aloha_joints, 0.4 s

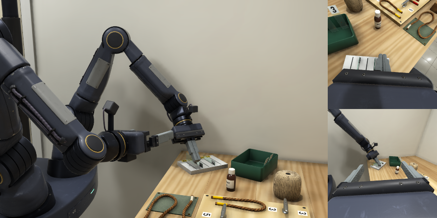R joints 12 11 -10 121 77 74 36, 426 -136 214, 39 92 -7, 92 -38 13, 110. L joints -22 30 -36 108 65 41 65, 521 147 52, 41 -56 -72, -81 -59 0, 0. Torso joints 475. Camera 623 -970 472, -18 96 -22, 98 19 0
[-0.377, 0.527, -0.637, 1.891, 1.127, 0.723, 1.136, 0.00, 0.202, 0.184, -0.166, 2.110, 1.338, 1.285, 0.621, 1.00, 0.475]

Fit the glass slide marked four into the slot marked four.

[-0.364, 0.537, -0.627, 1.897, 1.144, 0.719, 1.112, 0.00, 0.202, 0.184, -0.166, 2.110, 1.338, 1.285, 0.621, 1.00, 0.475]
